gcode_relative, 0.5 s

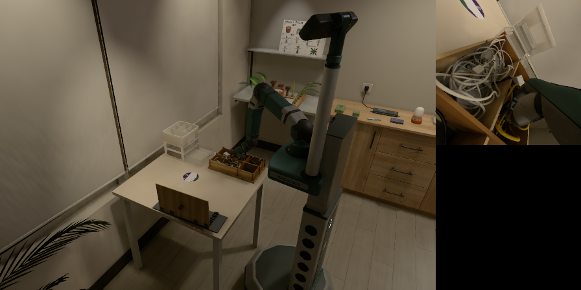R 528 -227 39, -4 -31 -95, 100 -4 -3, 0, tips 14 42 124, 24 46 124, 5 49 125. Base. Camera -329 1239 1151, 50 -70 -51, -82 -58 0

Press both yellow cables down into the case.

G91 G1 X-4.6 Y-0.4 Z2.6 A-0.2 B0.1 C-0.1 S14.6
M100 (thumb) -1.3 -27.2 6.3
M100 (index) 3.8 22.5 4.1
M100 (middle) 1.4 21.1 4.7
